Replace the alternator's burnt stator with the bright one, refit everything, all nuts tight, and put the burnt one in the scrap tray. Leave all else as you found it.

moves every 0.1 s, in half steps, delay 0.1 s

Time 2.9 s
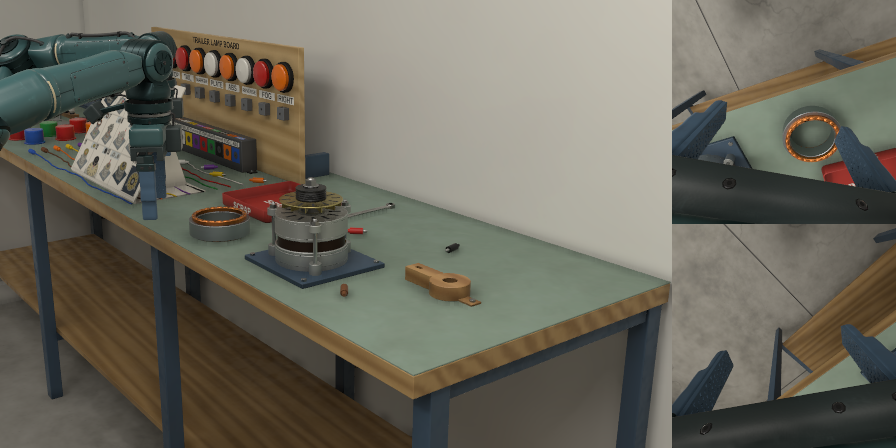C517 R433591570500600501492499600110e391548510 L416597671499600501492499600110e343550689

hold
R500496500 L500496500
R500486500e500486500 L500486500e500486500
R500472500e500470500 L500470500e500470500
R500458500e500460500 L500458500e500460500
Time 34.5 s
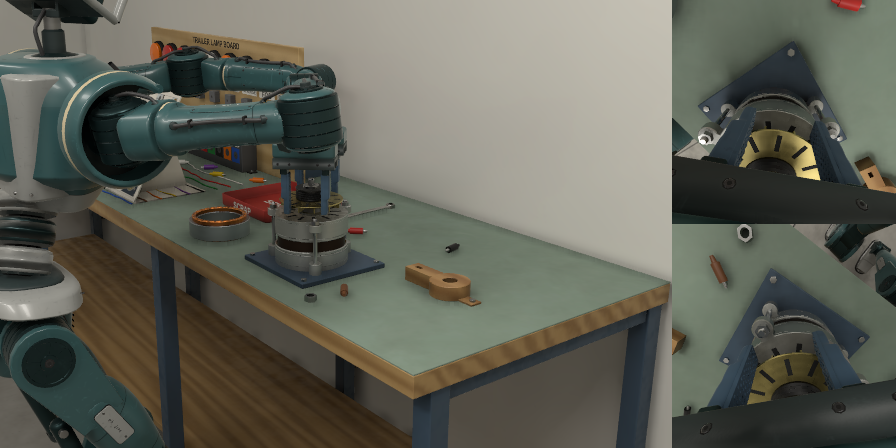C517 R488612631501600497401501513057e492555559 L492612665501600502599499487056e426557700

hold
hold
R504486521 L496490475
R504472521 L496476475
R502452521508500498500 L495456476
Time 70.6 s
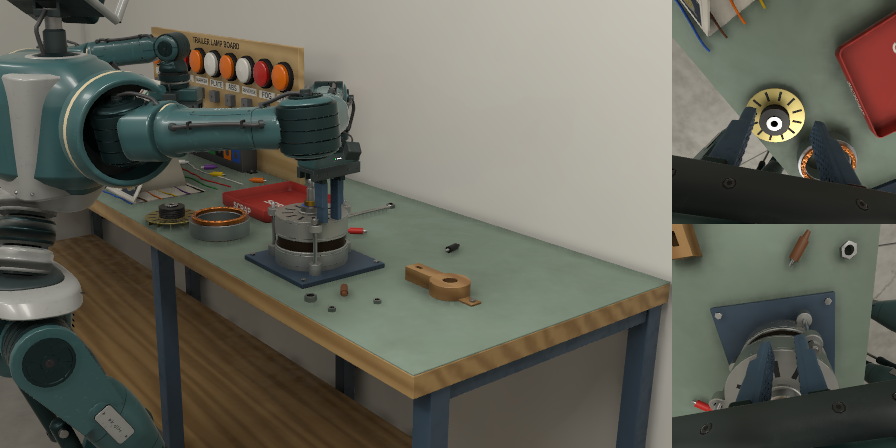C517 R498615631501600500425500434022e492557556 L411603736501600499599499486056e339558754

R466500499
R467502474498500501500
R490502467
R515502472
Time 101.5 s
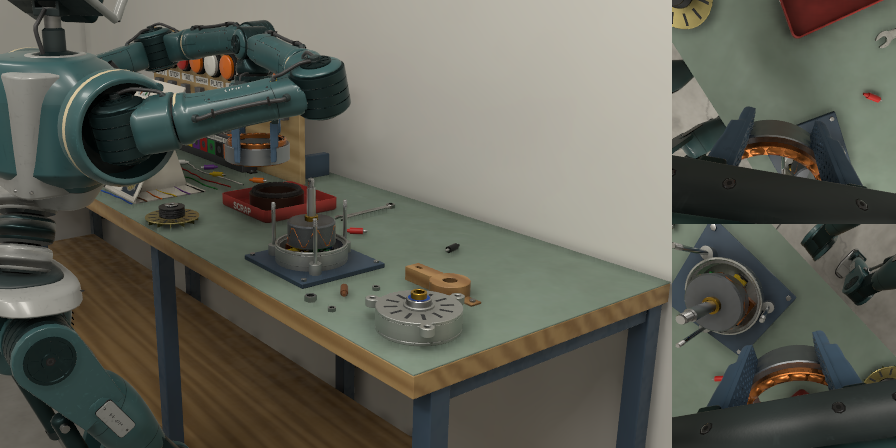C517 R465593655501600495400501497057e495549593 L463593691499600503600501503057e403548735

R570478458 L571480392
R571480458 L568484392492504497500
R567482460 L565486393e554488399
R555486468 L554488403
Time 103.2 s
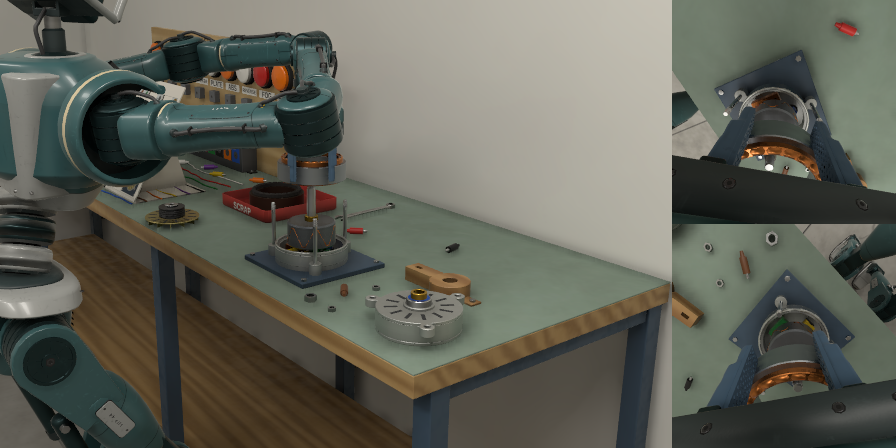C517 R491598630501600495400500497057e492557560 L489598666500600503600500503057e425551701

R497564524 L494566458
R497546524 L494550458
R499530525 L495534460
R499520525 L495522460
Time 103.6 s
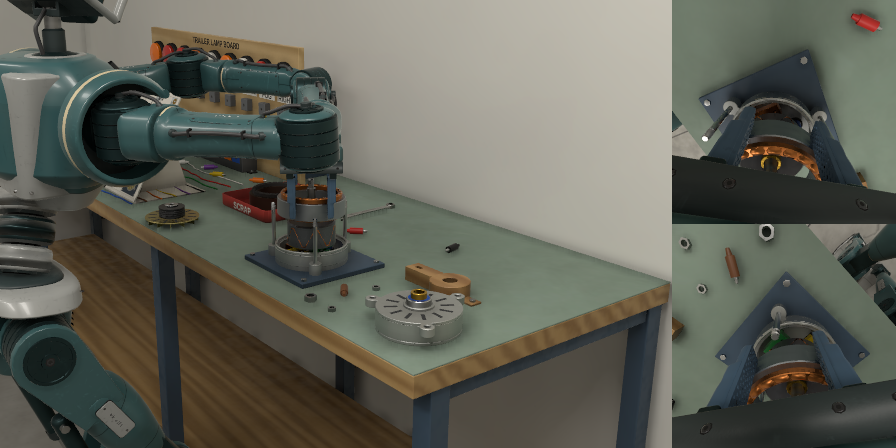C517 R490614630500600495400500498057e491562558 L489614666500600503600500503057e425558702

R497514526 L495516460
R497502526 L495506460
hold
hold
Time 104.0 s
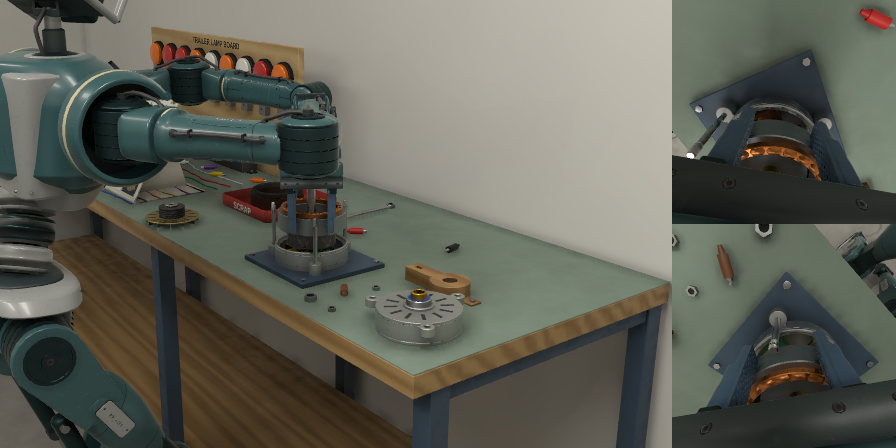C517 R491620630500600495400500498057e491564558 L489620666500600503600500503057e425562702

hold
R499504525 L495508460
R499522525 L495526460
R499528525 L495532460
R500522527 L495526460
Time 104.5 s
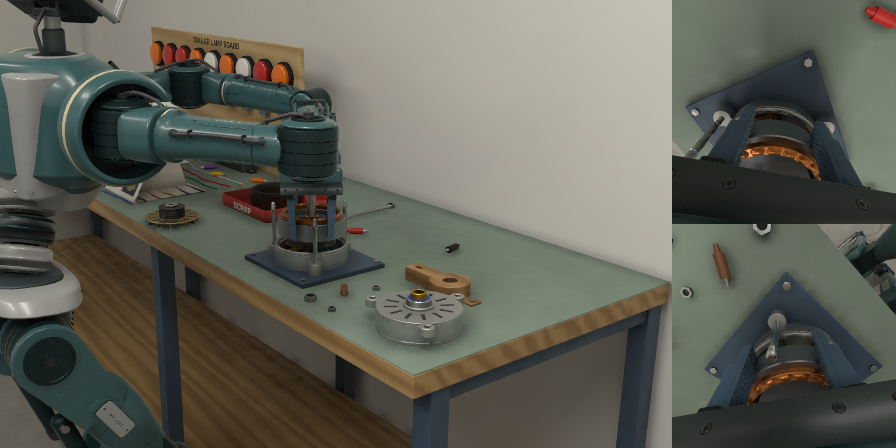C517 R490623630500600495400500498057e491566558 L489623666500600503600500503057e425564702

R498516528 L495520460
R499508525 L495512460
R500502527 L495506460
hold
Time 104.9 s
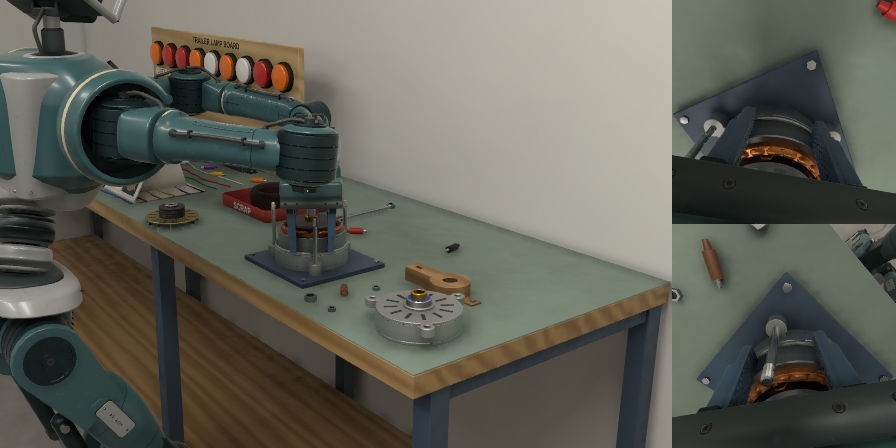C517 R490629630501600496400501498057e491568558 L489629666500600503600500503057e426567702

hold
R500500509 L498504479491504500500
R500494496 L500500496
R501474493 L500486504496504500500
R499448494e496494493 L498466510497504499500e497476513
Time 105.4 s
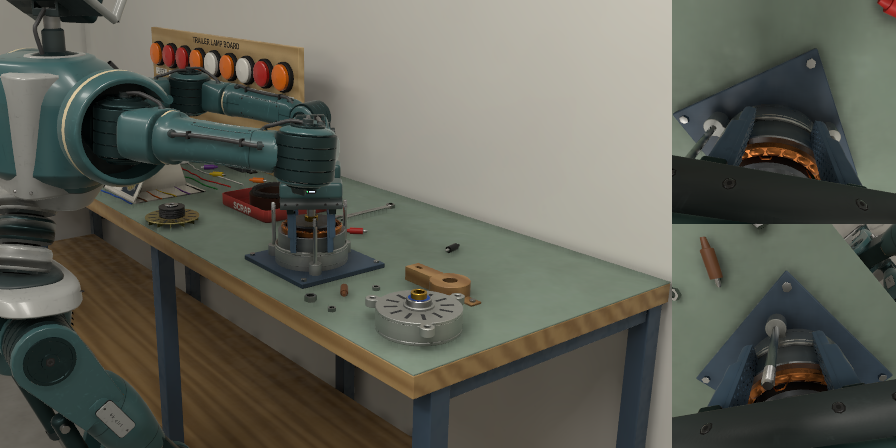C517 R490629629501600498400501498056e490568556 L489629666500600500600500501056e425567703

R499422498e497468495 L499436507e497478513
R501408497500500500510e501470497 L498414505500502500500e497452504
R508418489e495468489 L493414508
R516442474 L487426513501502502500
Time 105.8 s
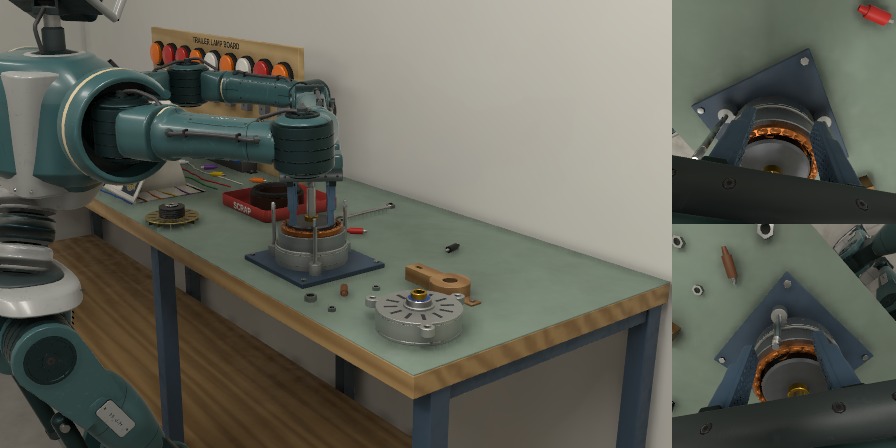C517 R491613629501600499400501498058e490563554 L489617667501600499600499499056e424561705

R536464455 L468454530500504500500
R553486435 L448478549
R562496424 L433492563500502500500
R564500418 L425498569e442494590
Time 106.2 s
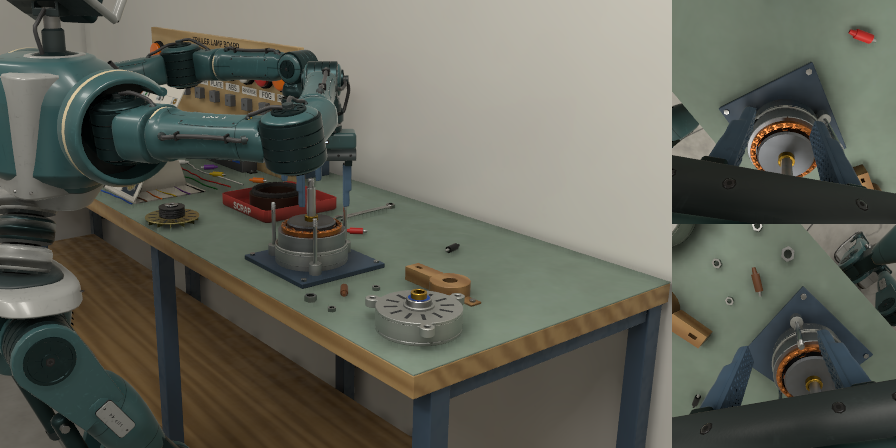C517 R498605619501600499400501498066e486561547 L482605673501600499600499497056e420554715

R565500416 L422502571501504502500e434498587
R566500417 L421502574e429500581
R566500417 L421502574e425500574
R566500417 L421502574500502500500e417504571
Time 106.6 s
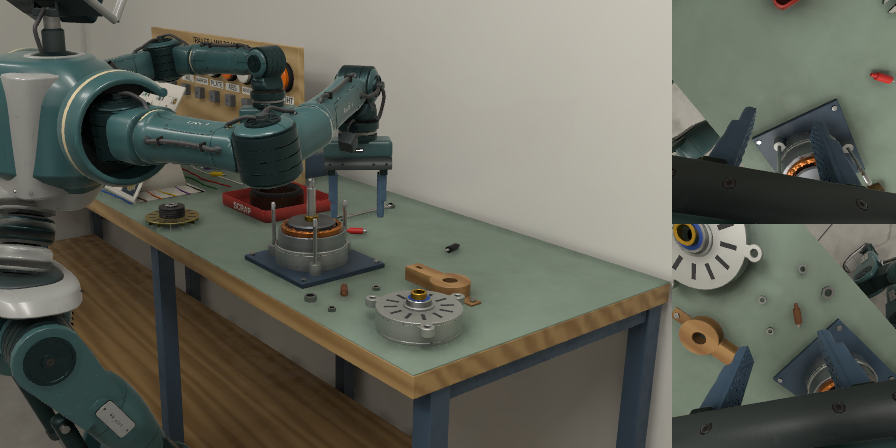C517 R512605601500600499400500498066e478562536 L465605688501600500600499495056e406554733

R566500417 L420500572500504500500e412506565
R564502418499500498500 L421502574e411502554
R559510426 L421502574499502503500
R551522436 L421500574499502503500
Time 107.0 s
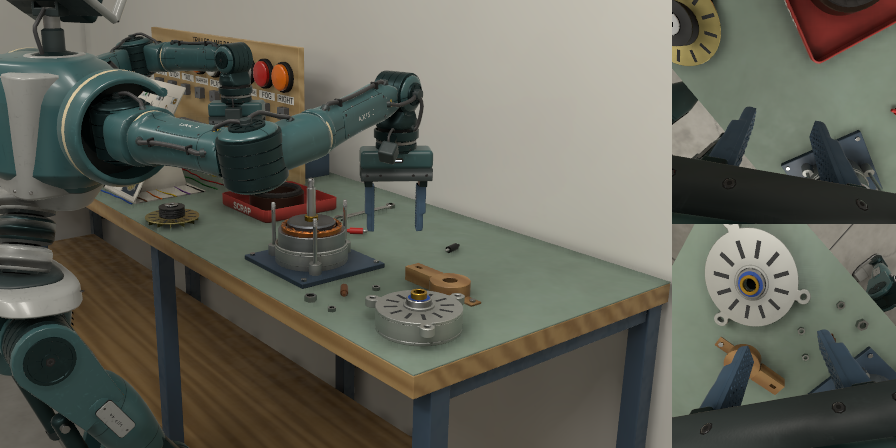C517 R526605583500600499400500498066e474563531 L447605704502600499600498493056e387554747

R537542454 L422500571501502502500
R524558472 L422502571501502502500
R513554487 L422502573501504502500
R504542496 L423504570
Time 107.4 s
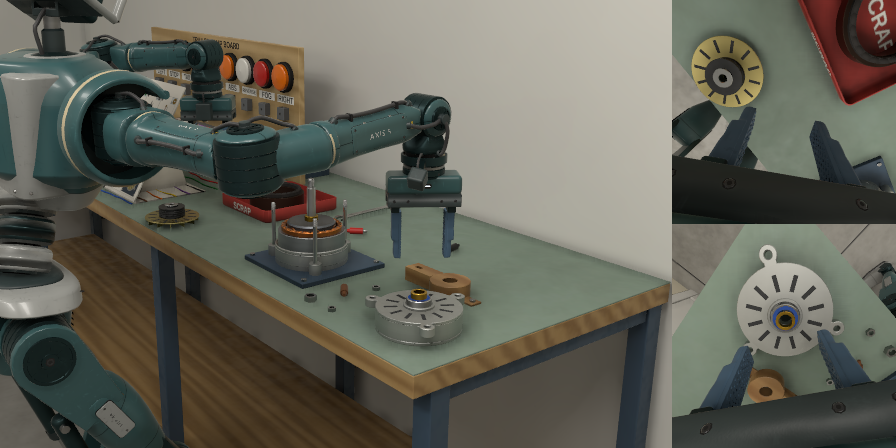C517 R535613572500600499400500498066e473564531 L430605719501600499600499492056e364557755

R500522500 L430514562501502502500
L443528551501502502500e425510498
L459548539
L471564528500502500500
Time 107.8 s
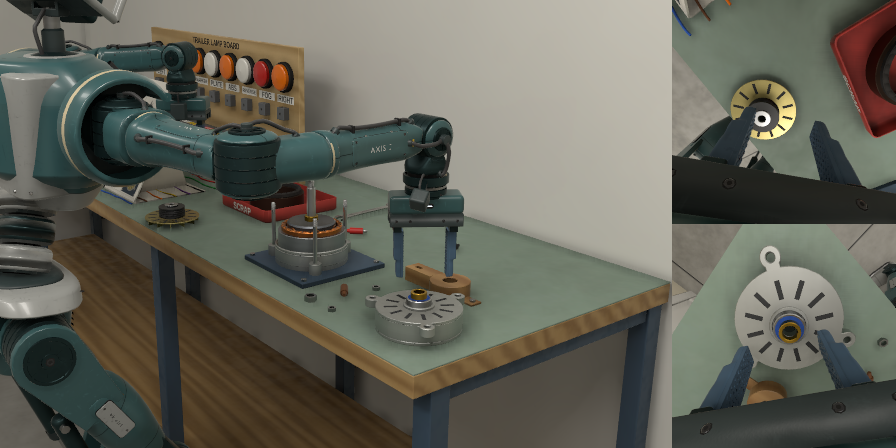C517 R535619571501600499400501498066e473565530 L414609733501600499599499489056e344560756

L486580516500504500500
R500500500 L496584506
L500568500500502500500
L502546499500502500500
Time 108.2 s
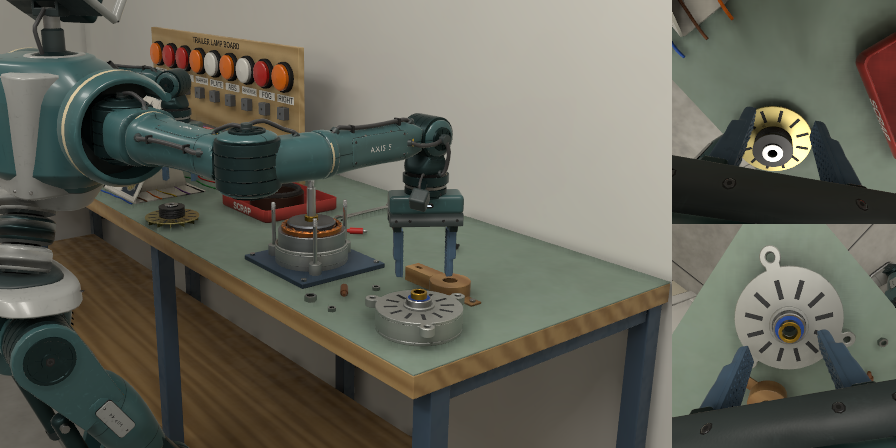C517 R535619571501600499400501498066e473565530 L410625736500600499599499487056e338565755

L500522500
hold
L500500500
hold
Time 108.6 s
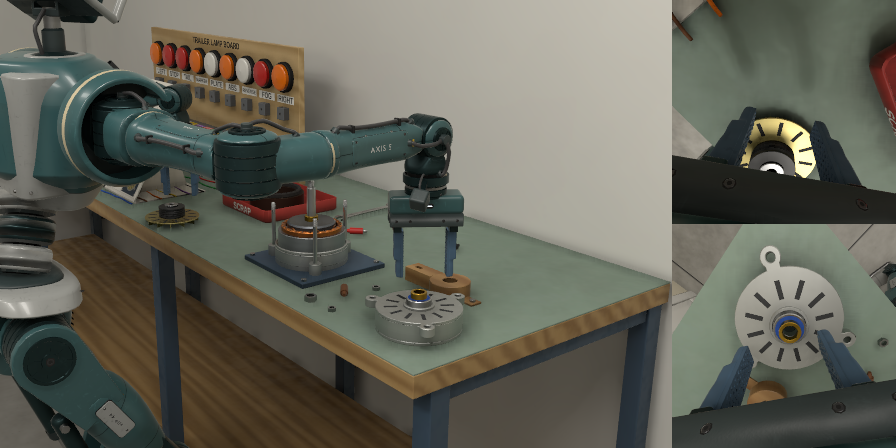C517 R535619571501600499400501498066e473565530 L410631736500600499599500487056e339567755

R500504500
R496518500502504499500
R492534497502508499500
R492546497500508500500
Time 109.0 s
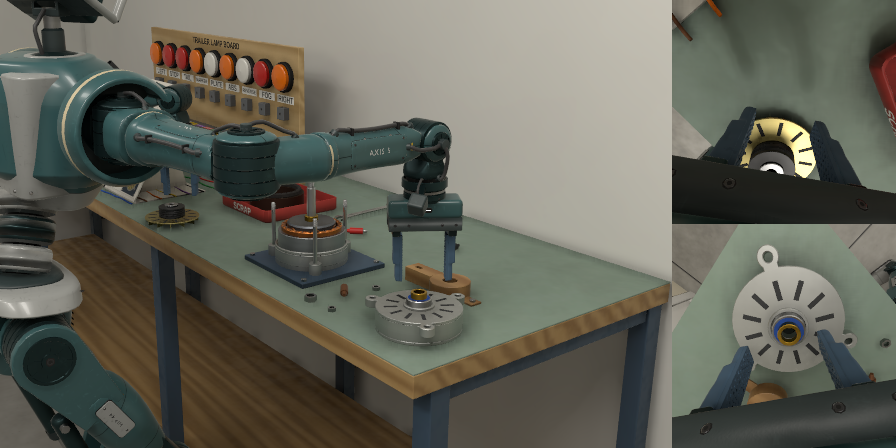C517 R535622571501600499400501500066e472565530 L410631736500600499599500487056e339567755

R497548499500506500500
R500538500
R499526498
R500512500
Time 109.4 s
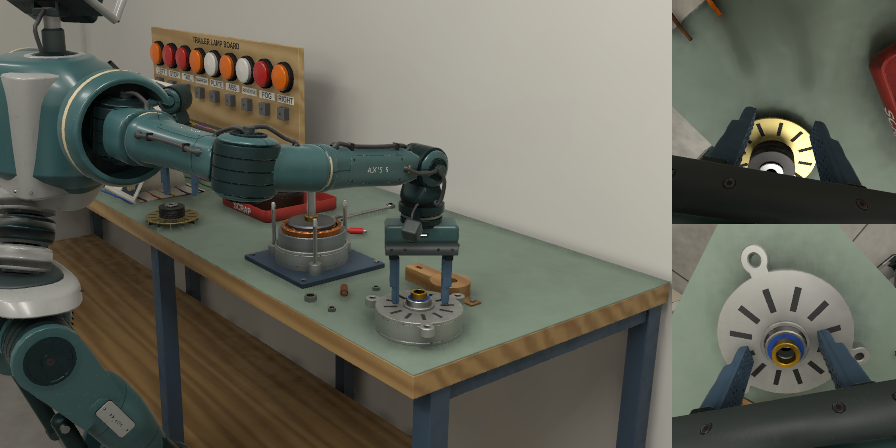C517 R534631571501600499400501504066e472566530 L410631736500600499599500487056e339567755

R500504500
hold
R500502500500500500460
R500502500500500500460
R503502501500500500460
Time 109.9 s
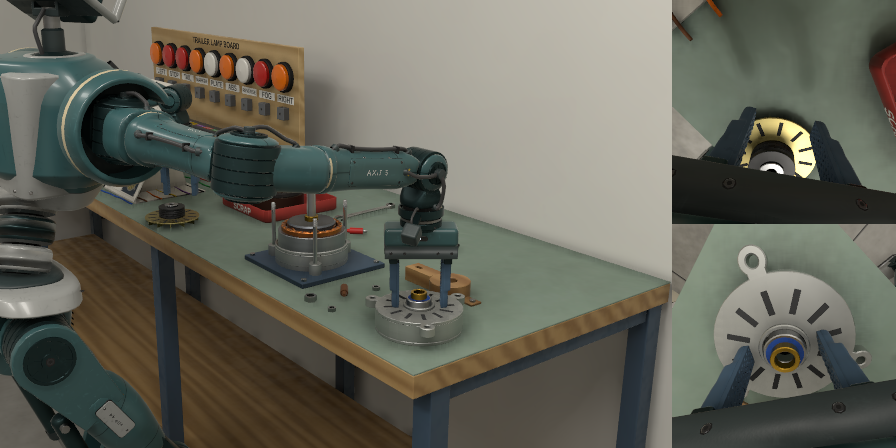C517 R534632571501600499400501504060e472566530 L410631736500600499599499487056e339567755

R498502501500500500460
R498502501500500500490
R498502501500500500490
R500502500500500500490
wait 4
R498486501
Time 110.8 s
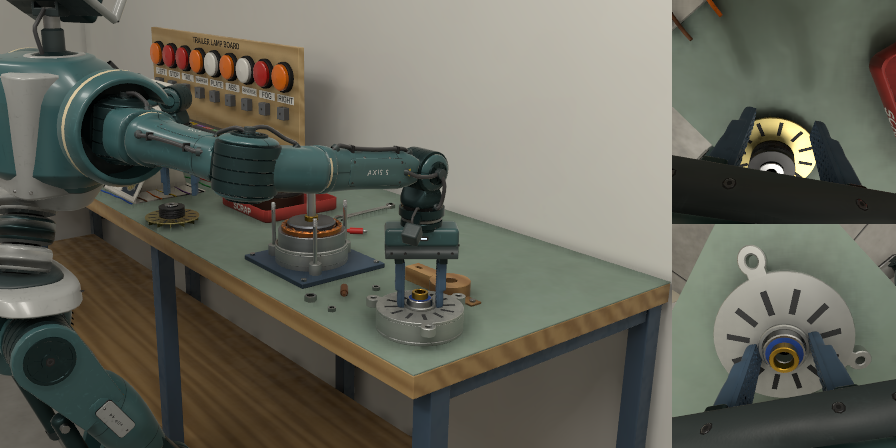C517 R534632571501600499400501504049e472566530 L410631736500600499599499487056e339567755

R498468501
R501442502
R500420500
R500404500
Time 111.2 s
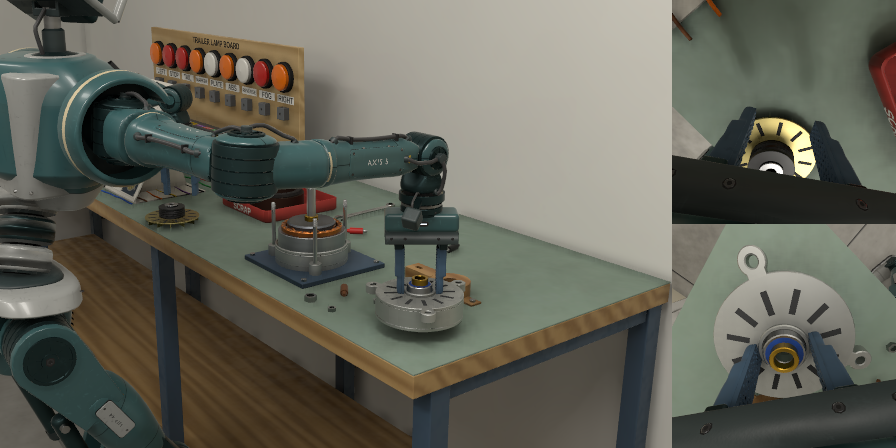C517 R534624571501600499400501504049e472565529 L410631736500600499599500487056e339567755

R500396500500498500500
R499398503
R498404505
R494416510499498498500
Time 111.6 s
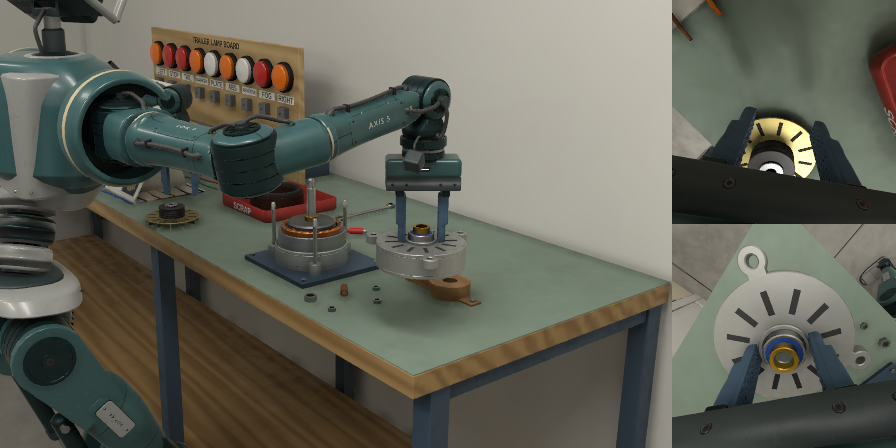C517 R534605571500600499400500503049e473563530 L410631736500600499599500487056e339567755

R488428517
R483438529e513484516
R479448538e510482515
R473458545500498500500
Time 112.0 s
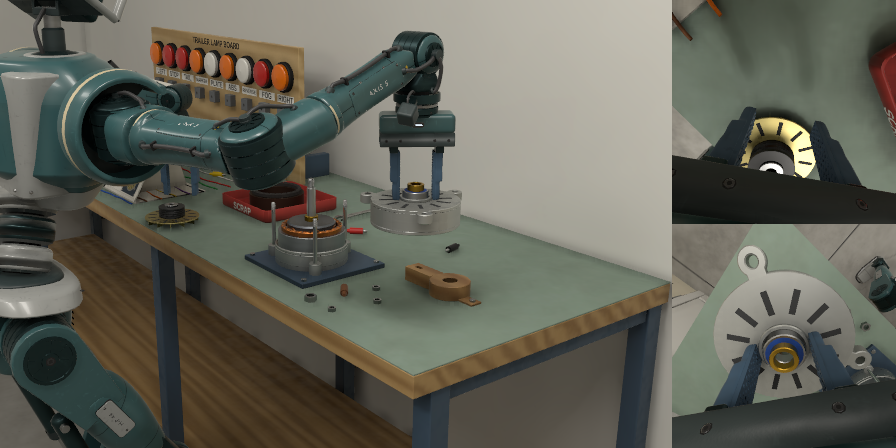C517 R531589575501600499400501502049e475561533 L410631736500600499599500487056e339567755

R468468552
R463480564
R456488574
R452494582501498502500
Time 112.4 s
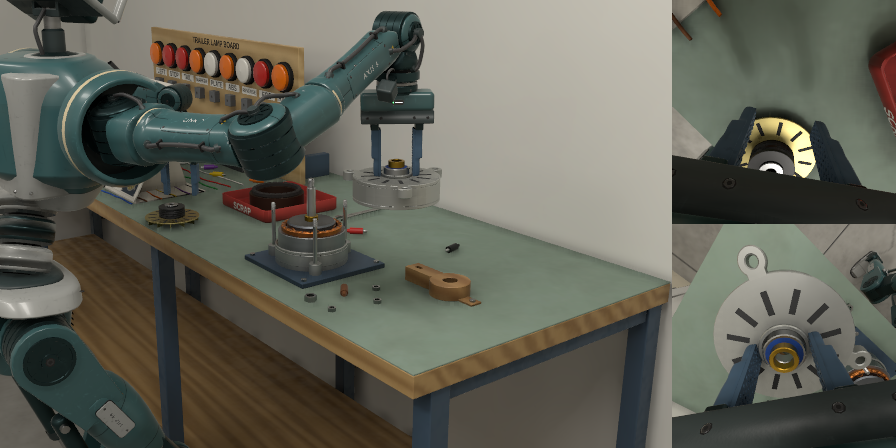C517 R525583586501600499400501501049e478559537 L410631736500600499599500487056e339567755

R449496586
R448496587
R447496590500498500500
R447496590e528482551
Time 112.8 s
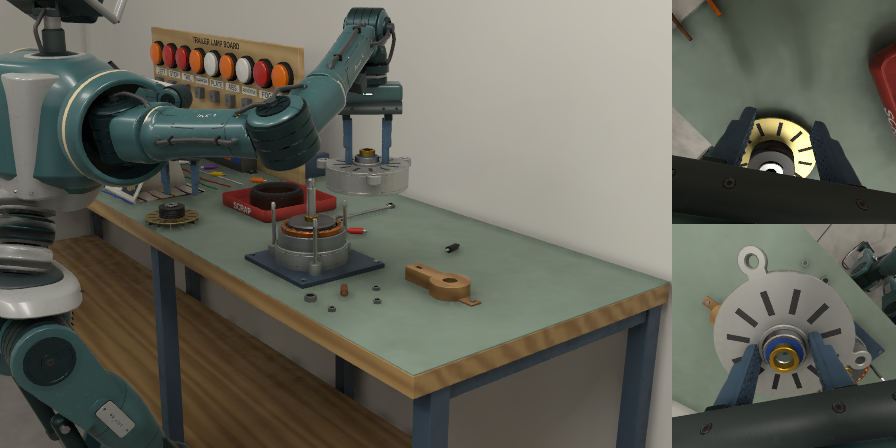C517 R513582607501600499400501501049e484557544 L410631736500600499599500487056e339567755

R448498589e527482554
R448496589e527484558
R448498587501498502500e525480568
R449498586e519470569
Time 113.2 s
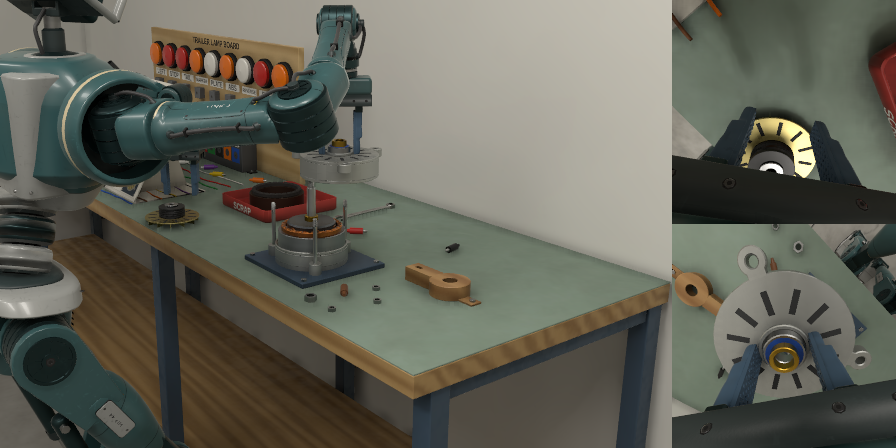C517 R501582627501600499400501500049e490554556 L410631736500600499599500487056e339567755

R452496582e515468569
R460500567502498499500e511480557
R470508551e508492543
R481524530e506506526
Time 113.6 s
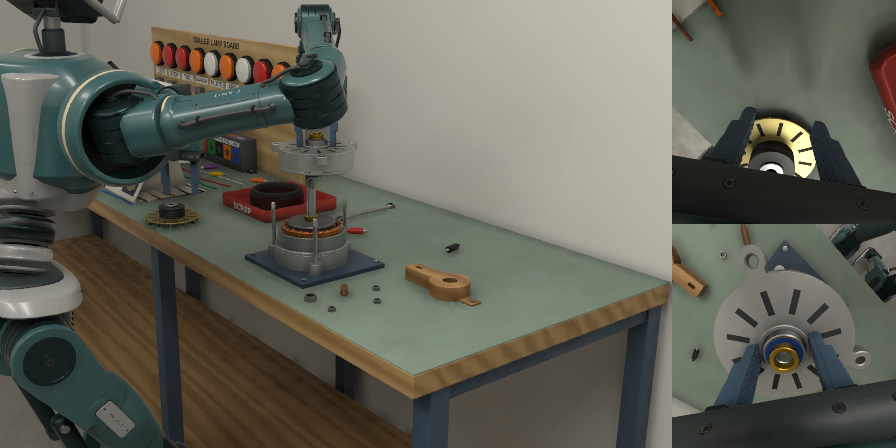C517 R492583643501600499400501498049e493548570 L410631737500600499599500487056e339567755

R492538515500500500500e505514509
R498540505e503514501
R500532500
R499528498
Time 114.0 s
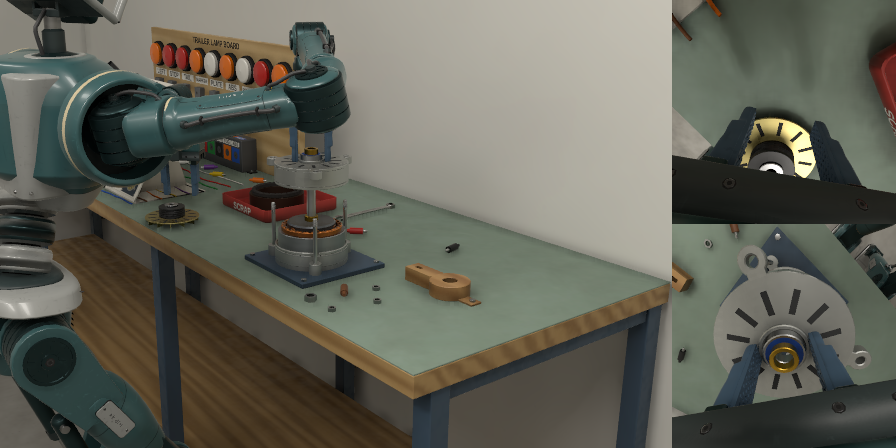C517 R490592646501600499400501498049e494551574 L410631736500600499599500487056e339567755

R499530498
R500530500
R500530500
R500528500
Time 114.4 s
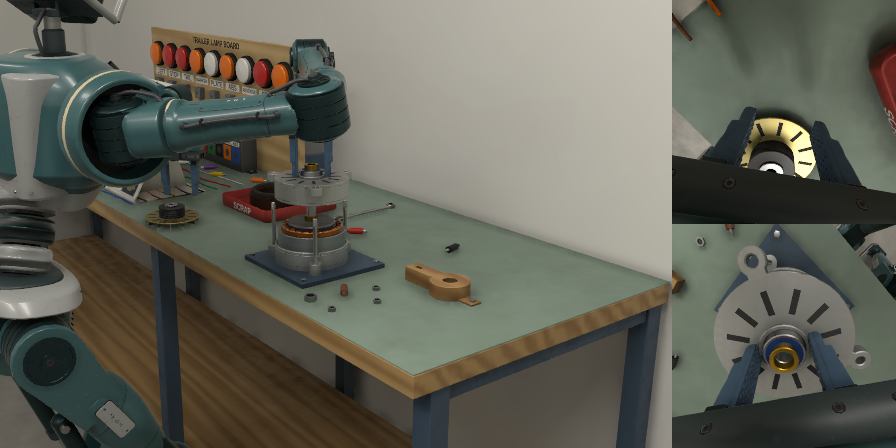C517 R490598646501600499400501498049e495554573 L410631736500600499599500487056e339567755

R500528500
R500528500
R500530500
R499528498
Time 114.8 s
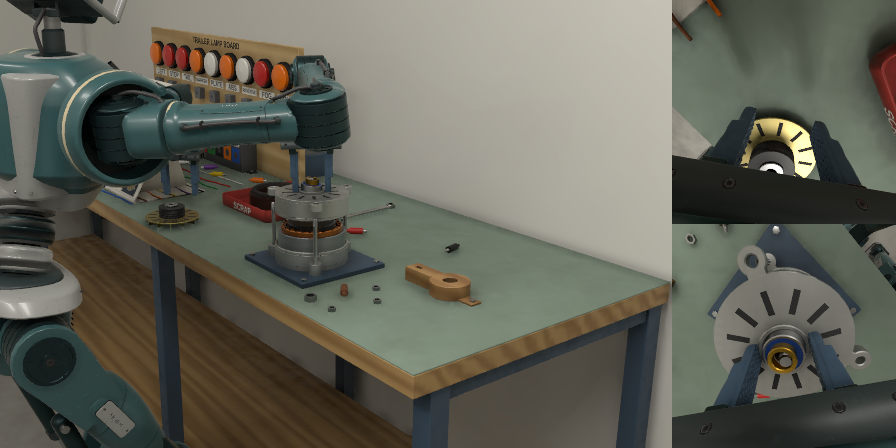C517 R490606646501600499400501498049e495557573 L410631736500600499599500487056e339567755

R500524500
R500512500
hold
hold
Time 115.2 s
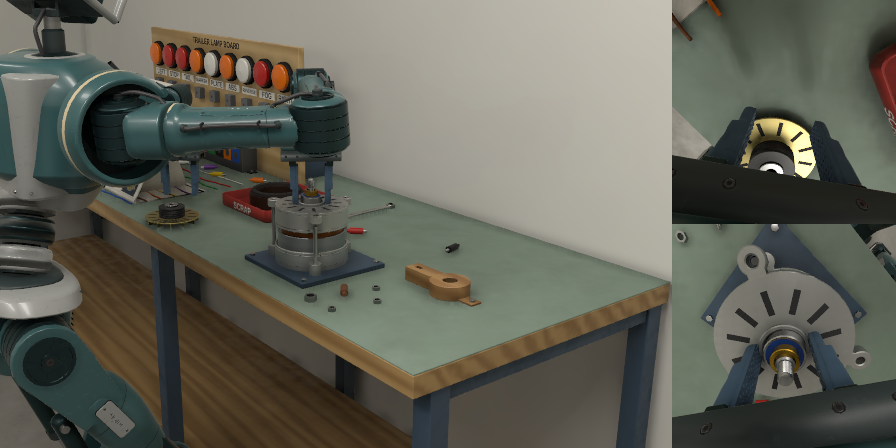C517 R490611646501600499400501498049e495560572 L410631736500600499599500487056e339567755

R498504501
R496514502
R496518502e501504502
R498514501
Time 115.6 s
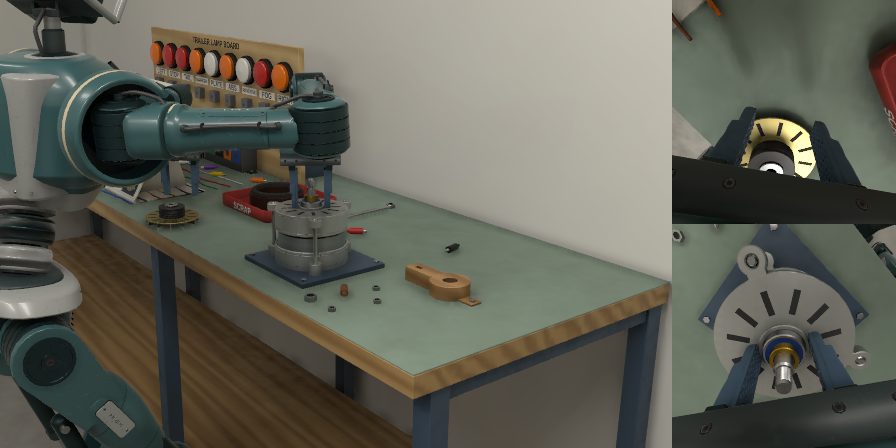C517 R490613646501600499400501498049e495560573 L410631736500600499599500487056e339567755

R500508500
hold
hold
R498502501500500500517
hold
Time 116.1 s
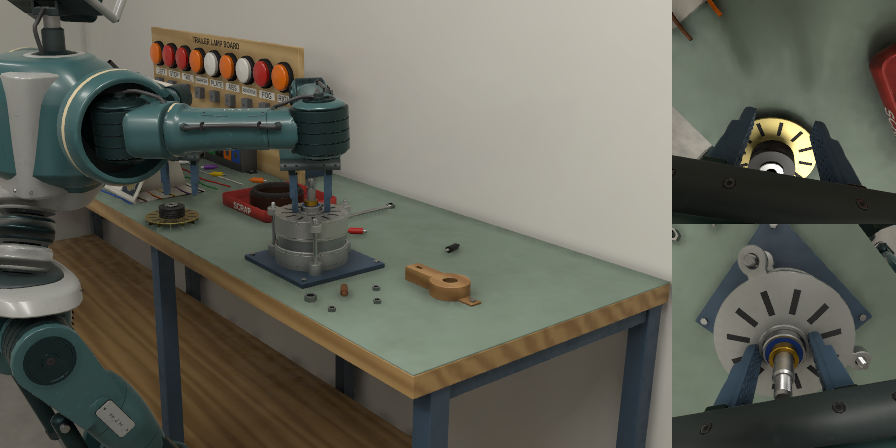C517 R490615647501600499400501498049e495561573 L410631736500600499599500487056e339567755

hold
hold
hold
hold
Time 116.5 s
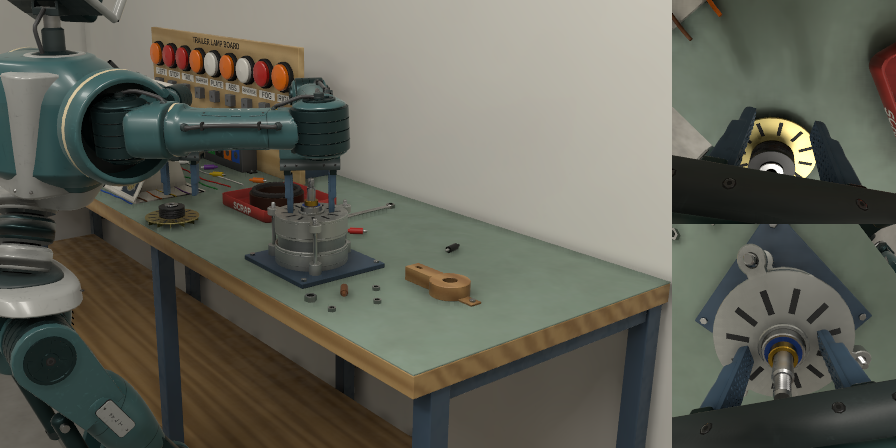C517 R490615647501600499400501498066e495561573 L410631736500600499599500487056e339567755

R499490498
R499468498
R500442500500500500500
R500422500e496460502
R501424493500494500467e496466496
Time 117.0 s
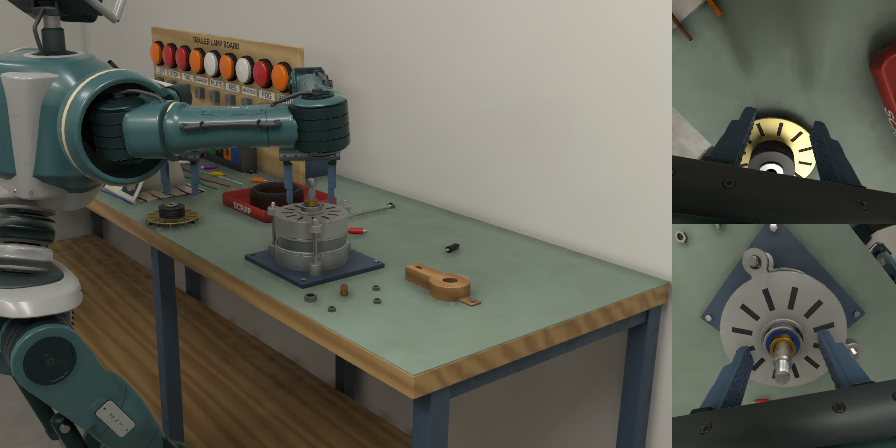C517 R490609646501600499400501498066e495559573 L410631736500600499599500487056e339567755

R504446480500484500500e494478483
R509470455500474500500e490494458
R513488428498468501500
R517498409498466501500
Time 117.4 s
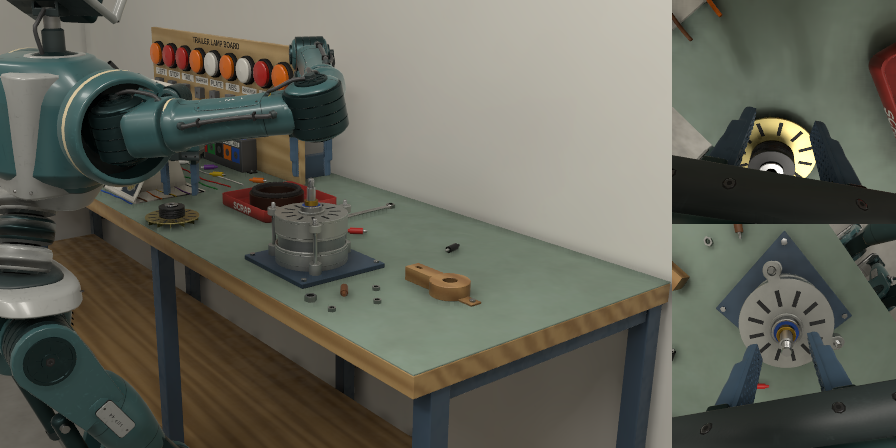C517 R490596642501600500401501487043e494553568 L410631737500600499599499487056e339567755

R518502399500466500500
R518500394500466500500
R517500397500466500500
R517502400497466499500
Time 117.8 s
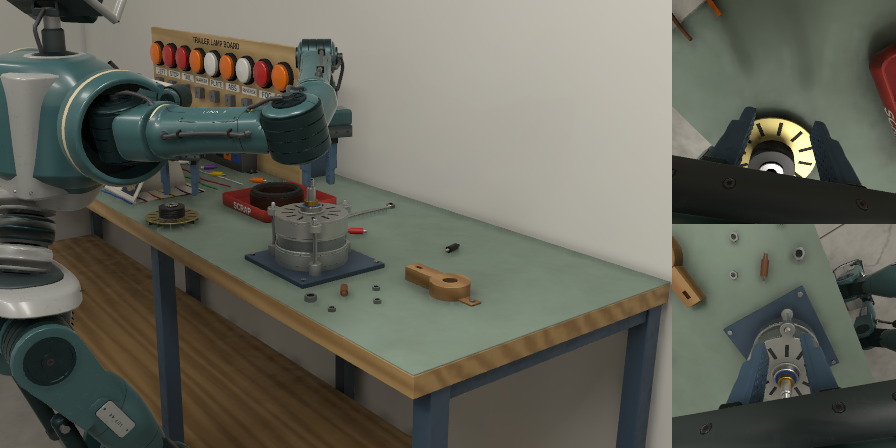C517 R494596620501600500408501462033e486558548 L410631736500600499599499487056e339567755

R518506403497464499500
R517516413498464501500
R514530426500466500500
R511546443499466498500
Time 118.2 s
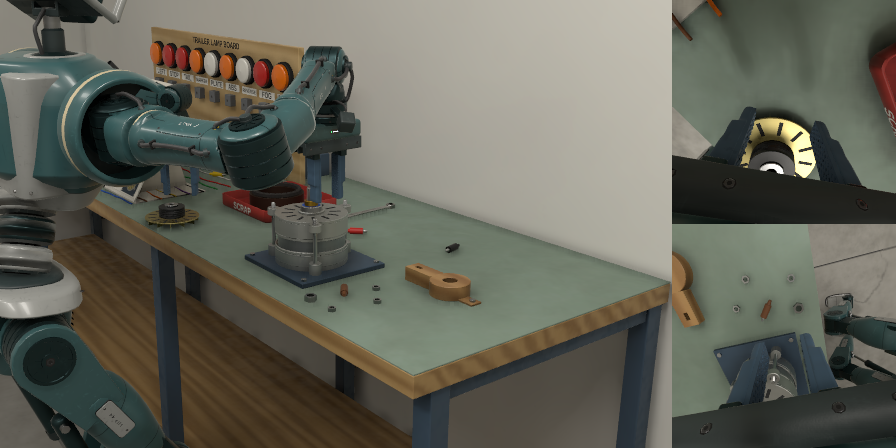C517 R498598599501600499421500439033e474562531 L410631736500600499599499487056e339567755

R508562458499466498500
R505578475498466501500
R503590487498466501500
R503596496500466500500
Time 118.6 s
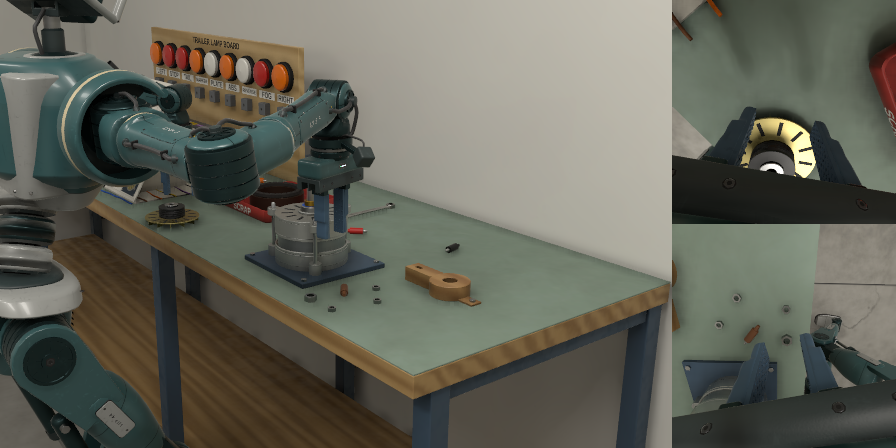C517 R500611589501600499439500421033e465564524 L410631736500600499599499487056e339567755

R500594500500468500500
R500580500500476500500
R500558500
R500532500
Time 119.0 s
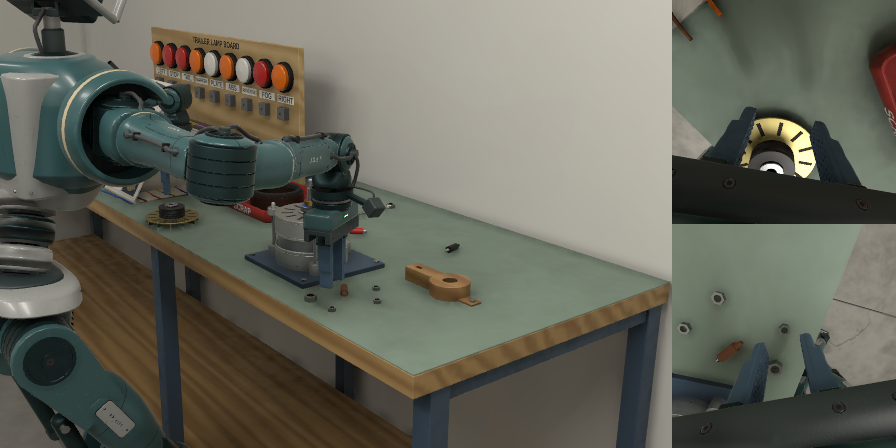C517 R500629589500600499457499410033e465565524 L410631736500600499599499487056e339567755

R500512500
hold
hold
R500514500500506500489
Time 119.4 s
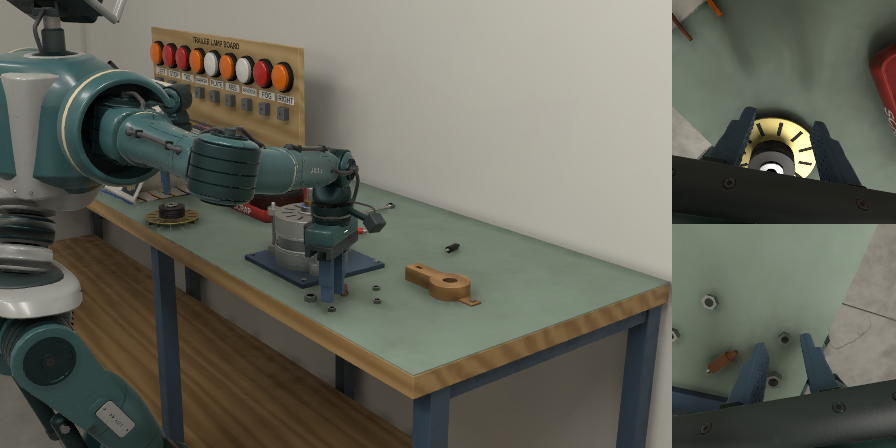C517 R500635589501600499459499409033e466565524 L410631736500600499599499487056e339567755

R499530498500510500500
R499532498500508500500
R500524500
R498514501
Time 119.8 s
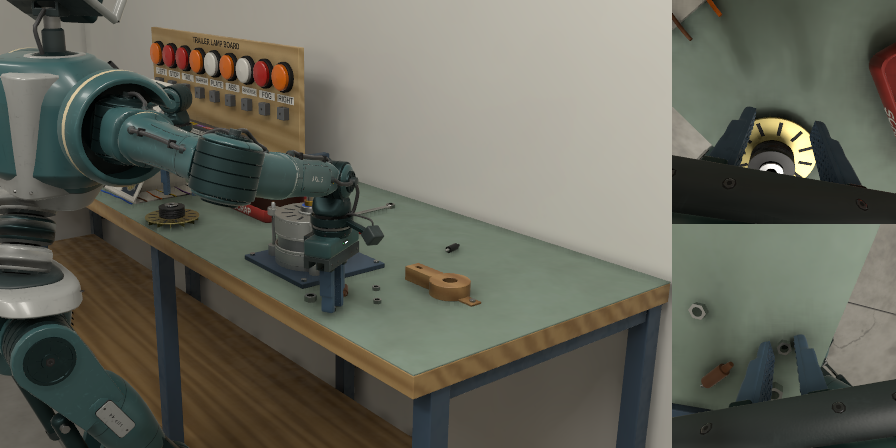C517 R500641588501600499455499411022e466565525 L410631736500600499599500487056e339567755

hold
R500504500500500500478
hold
hold
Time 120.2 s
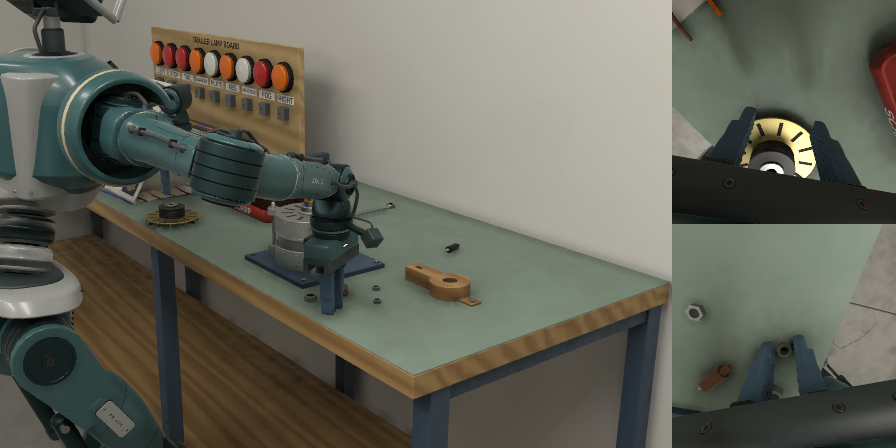C517 R500641588501600499455499411021e467565525 L410631736500600499599499487056e339567755

hold
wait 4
R500482500500496500500
R500454500500490500500
R500422500500470500500
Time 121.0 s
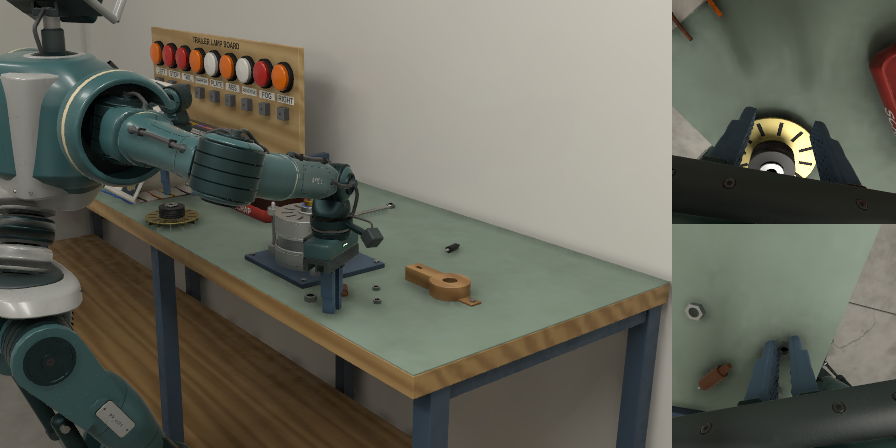C517 R500640588501600499456499410012e466565525 L410631736500600499599500487056e339567755

R498404501500446500500
R498400505500436500500
R495406512498436501500
R489420523498434501500
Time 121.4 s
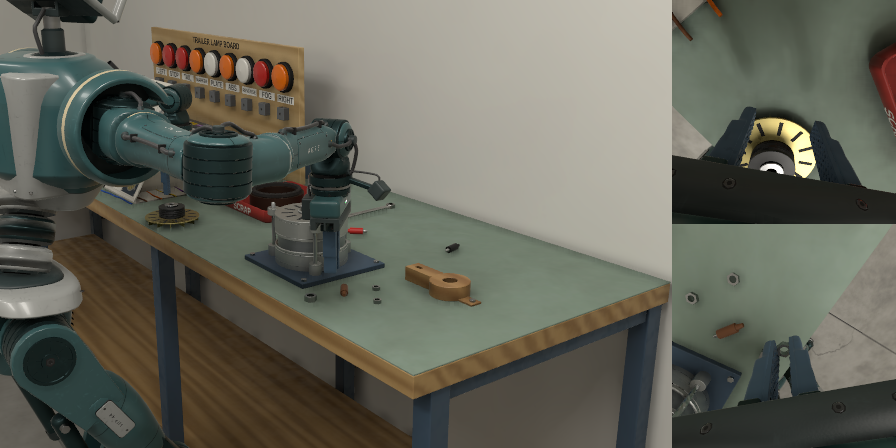C517 R499621589501600500488500401012e464564523 L410631736500600499599500487056e339567755

R483434538500434500500
R476452555500434500500
R472468568498436501500
R465484582498436501500
